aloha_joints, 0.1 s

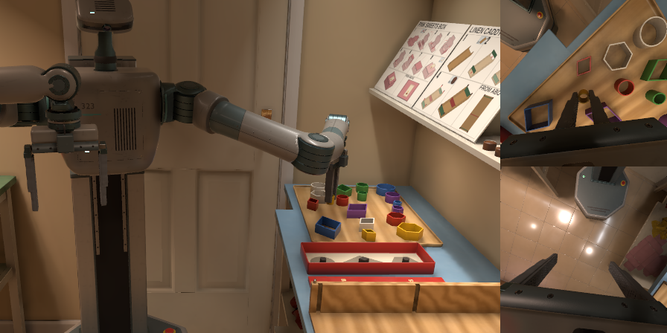R joints 105 33 -88 115 -74 94 -97, 509 -114 274, 0 0 -100, 0 100 0, 128. L joints 74 37 100 109 102 94 73, 120 734 65, 0 0 -100, -64 77 0, 26. Torso joints 670. Base. Camera 1619 -95 694, -90 32 -30, 32 95 4
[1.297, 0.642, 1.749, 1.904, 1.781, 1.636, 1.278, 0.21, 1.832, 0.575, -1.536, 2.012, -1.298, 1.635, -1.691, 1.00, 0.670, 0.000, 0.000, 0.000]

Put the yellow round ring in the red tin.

[1.333, 0.528, 1.716, 1.968, 1.767, 1.634, 1.332, 0.16, 1.831, 0.575, -1.536, 2.011, -1.298, 1.635, -1.693, 1.00, 0.670, 0.000, 0.000, 0.000]
